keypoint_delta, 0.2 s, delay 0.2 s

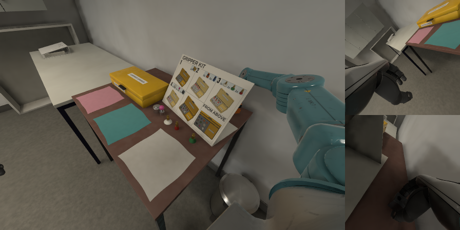R 295 463 670, -10 99 -3, -30 0 96, 48, tips 15 15 124, 21 78 125, 4 78 125. L -447 342 138, -5 100 7, 56 8 -82, 32, tips 15 -23 124, 22 -71 125, 4 -70 125. Base. Head -34 41. Camera 494, 0 66 75, 100 0 0

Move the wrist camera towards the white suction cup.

R500499500497501511504501489t500506500i500495500m500495500 L500500500502500496497499504t500500500i500501500m500500500 B500500500 E500500
